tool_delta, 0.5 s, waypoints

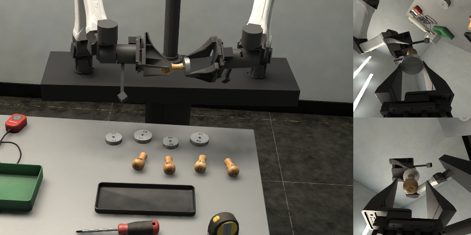R 15 807 1505, 100 0 5, -4 69 72, 72. L 77 798 1514, -99 2 -16, 13 63 -77, 52. Camera 1035, 3 54 84, 100 -5 0

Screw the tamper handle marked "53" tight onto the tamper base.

R495491499500504390486 L493493502501499393495
